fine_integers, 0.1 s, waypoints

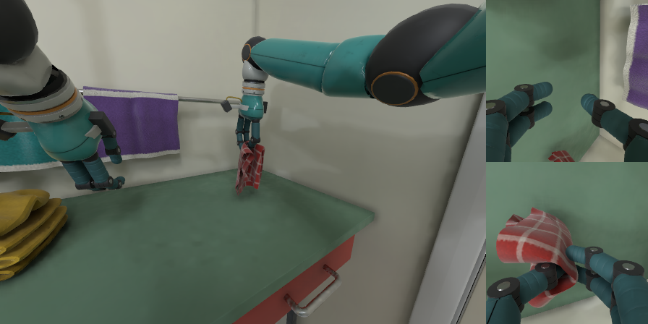R 668 -152 1010, 21 4 -98, 95 21 22, 0, tips 0 -6 142, 12 7 145, -12 8 145. L 547 142 1001, 71 2 -70, 70 3 71, 29, tips 0 23 145, 12 -23 147, -12 -23 147. Base. Head -14 14. Camera 199 -23 1088, 94 -24 -24, -24 -97 0
66787,-15244,101043,18772,23268,2505,0,0,-594,14249,1151,673,14476,-1152,772,14504,54689,14165,100135,17242,17917,7337,2916,0,2326,14540,1151,-2290,14701,-1151,-2309,14676,0,0,0,-2455,2438

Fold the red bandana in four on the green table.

66131,-15437,101026,19295,23712,1379,0,0,896,13433,1152,-508,13881,-1151,-617,13908,54669,14125,100125,17171,18053,7295,2977,0,2334,14536,1151,-2301,14696,-1152,-2322,14665,87,16,-2,-2391,2479
